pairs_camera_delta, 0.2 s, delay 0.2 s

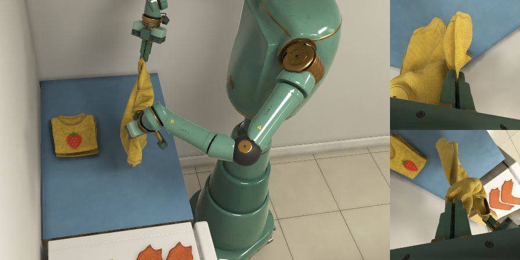R -181 -256 1744, -23 88 42, 93 33 -18, 3. L -210 13 1671, -46 27 85, -80 30 -53, 3. Base. Camera 1620, 10 -67 -73

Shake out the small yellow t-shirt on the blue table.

R: position x=-2 y=+6 z=+16 rotation rx=+1.4 ry=-6.6 rz=-7.7 grip=-3 | L: position x=+32 y=-13 z=-56 rotation rx=-2.8 ry=+7.7 rz=+0.9 grip=-3 | base forward=+0 left=+0 turn_left=+0.0
